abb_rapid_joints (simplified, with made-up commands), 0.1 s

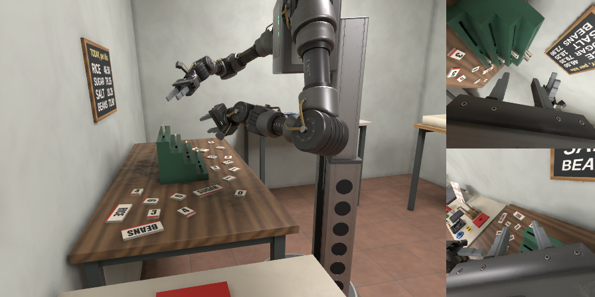R joints 63 36 -77 113 -29 -20 -97, 548 -11 345, 41 78 -47, 86 -51 -10, 47. L joints -3 35 -51 128 12 -28 -48, 403 72 242, 73 -62 -27, 46 17 87, 46. Torso joints 920. Base. Camera 240 1108 419, 10 -96 -25, -100 -9 -4
T_ROB_R: MoveAbsJ [62.6,36.2,-76.6,112.6,-28.8,-20.3,-97.4], v10, fine, tool0;
T_ROB_R: g_MoveTo 46.8;
T_ROB_L: MoveAbsJ [-2.8,34.7,-51.5,128.4,12.0,-28.2,-48.1], v10, fine, tool0;
T_ROB_L: g_MoveTo 45.9;
Set_torso [920.2];
Set_base [0.0,0.0,0.0];

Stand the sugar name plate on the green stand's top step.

T_ROB_R: MoveAbsJ [62.5,36.2,-76.6,112.5,-28.7,-20.2,-97.5], v10, fine, tool0;
T_ROB_L: MoveAbsJ [-2.8,34.7,-51.4,128.3,11.9,-28.1,-48.0], v10, fine, tool0;
Set_torso [915.3];
